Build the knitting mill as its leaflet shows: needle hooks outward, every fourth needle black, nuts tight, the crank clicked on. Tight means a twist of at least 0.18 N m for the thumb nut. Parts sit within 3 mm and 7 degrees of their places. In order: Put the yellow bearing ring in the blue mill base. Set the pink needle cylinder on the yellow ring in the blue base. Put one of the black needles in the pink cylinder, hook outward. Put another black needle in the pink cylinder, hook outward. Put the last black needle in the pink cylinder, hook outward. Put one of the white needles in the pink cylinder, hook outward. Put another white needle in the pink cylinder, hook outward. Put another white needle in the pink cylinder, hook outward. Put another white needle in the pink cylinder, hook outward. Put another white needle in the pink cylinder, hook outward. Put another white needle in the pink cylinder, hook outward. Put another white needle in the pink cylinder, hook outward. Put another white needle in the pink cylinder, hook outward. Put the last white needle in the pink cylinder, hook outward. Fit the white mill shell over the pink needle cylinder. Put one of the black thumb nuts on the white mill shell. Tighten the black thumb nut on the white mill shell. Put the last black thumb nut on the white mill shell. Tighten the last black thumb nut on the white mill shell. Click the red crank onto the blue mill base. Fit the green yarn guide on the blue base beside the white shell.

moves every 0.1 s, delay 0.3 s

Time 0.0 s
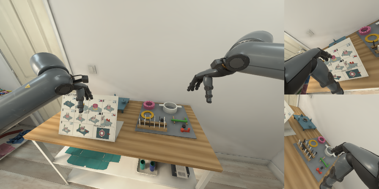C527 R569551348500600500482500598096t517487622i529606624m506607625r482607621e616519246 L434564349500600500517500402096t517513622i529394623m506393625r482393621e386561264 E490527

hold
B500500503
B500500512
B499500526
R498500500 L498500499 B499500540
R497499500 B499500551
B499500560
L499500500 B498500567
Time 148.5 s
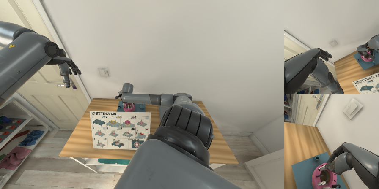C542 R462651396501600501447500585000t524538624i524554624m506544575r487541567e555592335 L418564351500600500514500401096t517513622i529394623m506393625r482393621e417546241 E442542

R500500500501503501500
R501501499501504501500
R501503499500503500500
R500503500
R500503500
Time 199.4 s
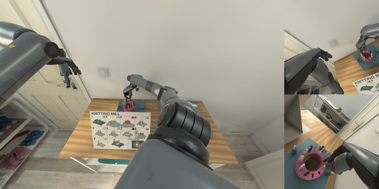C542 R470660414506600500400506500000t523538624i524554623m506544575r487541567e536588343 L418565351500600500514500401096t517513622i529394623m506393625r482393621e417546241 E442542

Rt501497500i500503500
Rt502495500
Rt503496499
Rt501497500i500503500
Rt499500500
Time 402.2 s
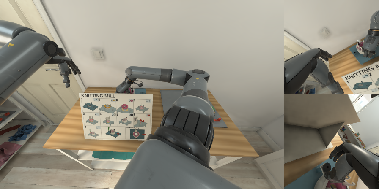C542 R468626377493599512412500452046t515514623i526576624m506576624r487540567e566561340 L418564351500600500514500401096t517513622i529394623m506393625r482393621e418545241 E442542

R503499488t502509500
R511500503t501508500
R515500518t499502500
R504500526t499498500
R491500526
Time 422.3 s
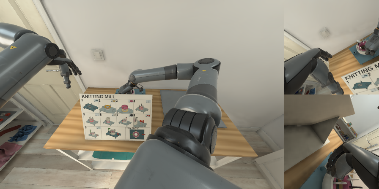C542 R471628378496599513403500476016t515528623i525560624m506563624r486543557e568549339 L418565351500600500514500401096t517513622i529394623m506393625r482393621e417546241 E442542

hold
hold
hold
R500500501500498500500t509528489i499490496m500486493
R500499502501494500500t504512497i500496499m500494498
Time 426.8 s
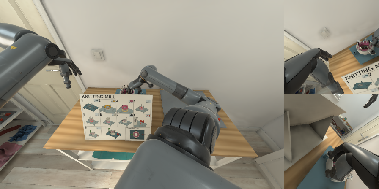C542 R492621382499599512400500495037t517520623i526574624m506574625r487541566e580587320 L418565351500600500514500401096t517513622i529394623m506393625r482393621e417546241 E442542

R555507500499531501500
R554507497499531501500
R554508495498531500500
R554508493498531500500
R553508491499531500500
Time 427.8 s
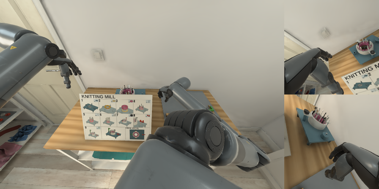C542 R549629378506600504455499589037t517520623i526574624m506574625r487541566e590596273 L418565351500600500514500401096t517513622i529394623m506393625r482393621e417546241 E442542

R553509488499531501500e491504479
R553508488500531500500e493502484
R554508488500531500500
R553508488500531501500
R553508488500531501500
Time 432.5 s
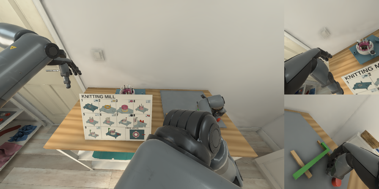C542 R636651358500600500596500527020t517527624i525563625m506564625r487541566e577610268 L418565351500600500514500401096t517513622i529394623m506393625r482393621e417546241 E442542

Rt501512497m500493498r500500497
Rr500500497
R500499499r500500497
R500497499
R500493500r500501498
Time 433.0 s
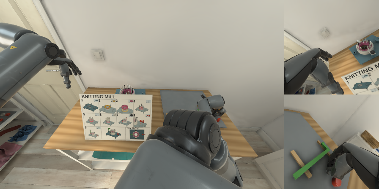C542 R636651358500600500596500527018t517528623i525562624m506564625r487541560e577610268 L418565351500600500514500401096t517513622i529394623m506393625r482393621e417546241 E442542

R498484501500499500500
R495478502500496500500
R484481506500486500500r500501499
R472487511500476500500
R466492513500471500500e504492483
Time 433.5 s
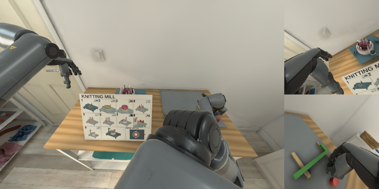C542 R635645358500600500596500529018t517528623i525562624m506564625r487542558e578609267 L418565351500600500514500401096t517513622i529394623m506393625r482393621e417546241 E442542

R465494513500469501500
R465495514500469501500
R464495514500469501500
R463495515500469500500
R460494516501469500500
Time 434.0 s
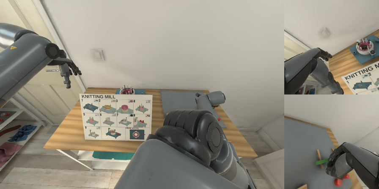C542 R618640365500600500569500573018t517528623i525562624m506564625r487542557e580605260 L418565351500600500514500401096t517513622i529394623m506393625r482393621e417546241 E442542

R455493518500469501500
R451493519500470501500e504500513
R448493521500471501500e501505519
R445492523500473501500
R444491523500476501500
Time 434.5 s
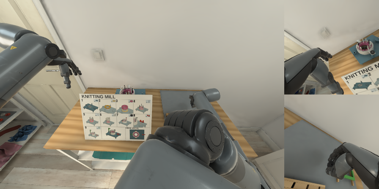C542 R595637374500600500518500598018t517528623i525562624m506564625r487542557e584601262 L418565351500600500514500401096t517513622i529394623m506393625r482393621e417546241 E442542

R444491522500478501500
R444491522500480501500
R444492522500482500500
R444492523500483500500
R444491523500483501500
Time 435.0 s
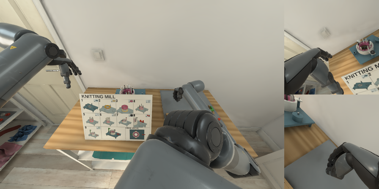C542 R565632386500600500473500596018t517528623i525562624m506564625r487542557e587601277 L418565351500600500514500401096t517513622i529394623m506393625r482393621e417546241 E442542

R444491522500483501500
R444491522500483500500
R444491522500483500500
R444491522500483501500
R444491522501483501500
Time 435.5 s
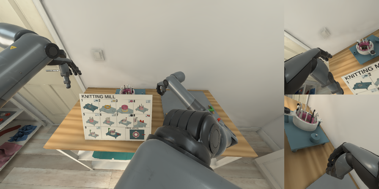C542 R534628398500600499444501583018t517528623i525562624m506564625r487542557e583599300 L418565351500600500514500401096t517513622i529394623m506393625r482393621e417546241 E442542

R444491522501483501500
R444491522500483501500
R444491522500483500500
R444491522501483500500
R444492522501484501500
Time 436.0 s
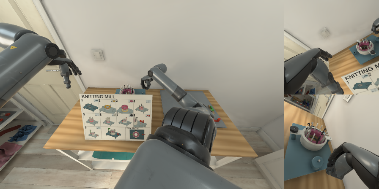C542 R504624410500600498420501560018t517528623i525562624m506564625r487542557e569594324 L418565351500600500514500401096t517513622i529394623m506393625r482393621e417546241 E442542

R445493521500484501500
R449495520500485501500
R464503514501489501500
R480512506501494500500
R492511501
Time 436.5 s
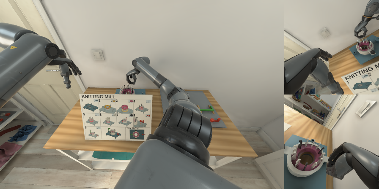C542 R475620422500600498406501534018t517528623i525562624m506564625r487542557e544585343 L418565351500600500514500401096t517513622i529394623m506393625r482393621e417546241 E442542

hold
R501501499500500501500
hold
hold
hold
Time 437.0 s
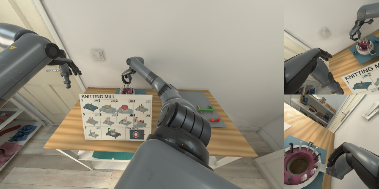C542 R469623424500600499404501528018t517528623i525562624m506564625r487542557e538585345 L418565351500600500514500401096t517513622i529394623m506393625r482393621e417546241 E442542

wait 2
R501501499
R502503499
R502504499
R501503499
hold
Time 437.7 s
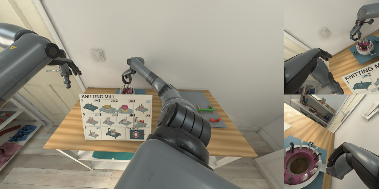C542 R470624423500600499404500528018t517528623i525562624m506564625r487542557e539586344 L418565351500600500514500401096t517513622i529394623m506393625r482393621e417546241 E442542

R500501500
R500502500
R500502500
R500503500
R500504499
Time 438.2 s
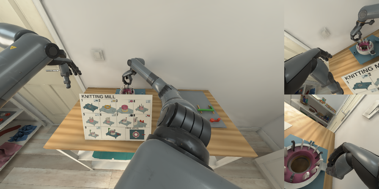C542 R470625423500600499404500528018t517528623i525562624m506564625r487542557e539586344 L418565351500600500514500401096t517513622i529394623m506393625r482393621e417546241 E442542

R500504499
R500503500
R500502500
R500500500
hold
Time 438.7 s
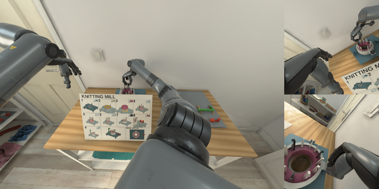C542 R470627423500600499404500528018t517528623i525562624m506564625r486542557e539587344 L418565351500600500514500401096t517513622i529394623m506393625r482393621e417546241 E442542

Rt500513497i500495499m500493497r500501499
hold
hold
hold
hold
Re504496501
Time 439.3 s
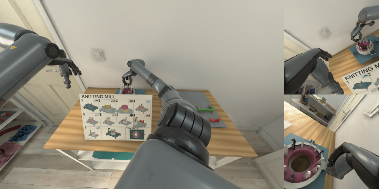C542 R470627423500600499404500528018t517528623i525562625m506564624r486543556e539587344 L418565351500600500514500401096t517513622i529394623m506393625r482393621e417546241 E442542

R499500500e509487504
Re512482505
Re511480505
Re510478505
hold
hold
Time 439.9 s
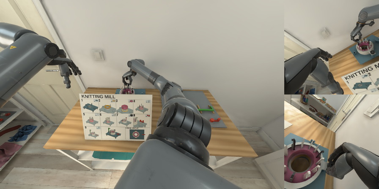C542 R470627423500600499404501528018t517528624i525562625m506563624r486543556e543580346 L418565351500600500514500401096t517513622i529394623m506393625r482393621e417546241 E442542

hold
R500500500t500507498i500497499m500496498
Rt500501500i500499500m500499500
Rt500499500i500501500m500501500
Rt500499500i500502500m500502500
R500500500t500498500i500503500m500502500
Rt500498500i500503500m500503500
Rt500492500i501510500m500508500r500499503
Rt500491500i501511500m500510500r500497506
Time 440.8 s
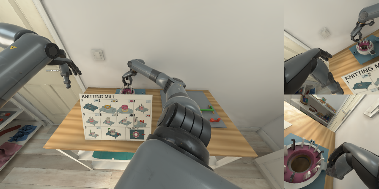C542 R470627423500600498404500528023t517525624i525564625m506566624r486543556e544576347 L418565351500600500514500401096t517513622i529394623m506393625r482393621e417546241 E442542

Rt500494500r500497506
Rt500498500r500498506
Rr500500505
hold
hold
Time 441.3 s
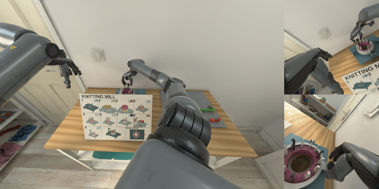C542 R470627423500600498404500528042t517517624i526575625m506576625r487540563e544576346 L418565351500600500514500401096t517513622i529394623m506393625r482393621e417546241 E442542

Rr500500501
hold
R501501500501501500500
R500502507502501500500
R497501519
R493500520
R489500507
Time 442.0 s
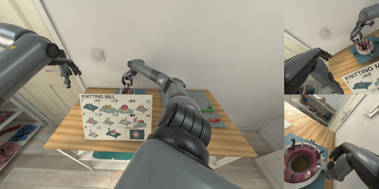C542 R470627424500600499404500529042t517517624i526576625m506576625r487540567e544577347 L418565351500600500514500401096t517513622i529394623m506393625r482393621e417546241 E442542

R490500493
R496498483
R503498480
R508499483t505504500
R508499498t504504500
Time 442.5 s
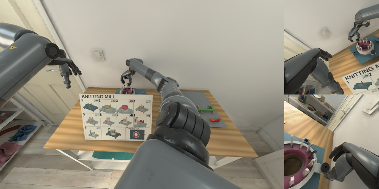C542 R467628427500600500404500529044t513515624i526576625m506576625r487540567e539577347 L418565351500600500514500401096t517513622i529394623m506393625r482393621e417546241 E442542

R503500520t501502500
R496501525t499500500
R490501510
R491500493
R497498482
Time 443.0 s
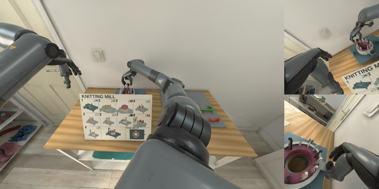C542 R469627429500600500404500529041t517518624i526576625m506576625r487540567e537577348 L418565351500600500514500401096t517513622i529394623m506393625r482393621e417546241 E442542

R503498479t503502500
R507499484t505503500e523496496
R508500499t505504500
R504500520t501501500
R496501524
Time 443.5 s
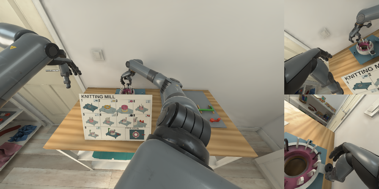C542 R467627424500600500404500529043t515516624i526576625m506576625r487540567e544577346 L418565351500600500514500401096t517513622i529394623m506393625r482393621e417546241 E442542

R490501510
R491500493
R497497482
R503498479
R507498484
